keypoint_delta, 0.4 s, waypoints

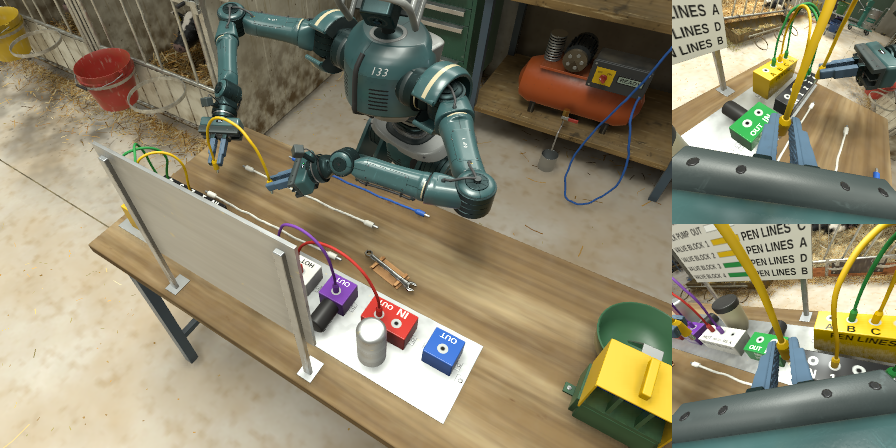R -380 870 984, -13 40 -91, -99 -1 14, 14. L -213 858 876, -89 42 14, 16 0 99, 14. Base. Camera 1889, -5 76 65, 100 6 0

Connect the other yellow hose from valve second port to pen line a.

R500500500486500502514500498 L500500500498500486503500514 B502444473
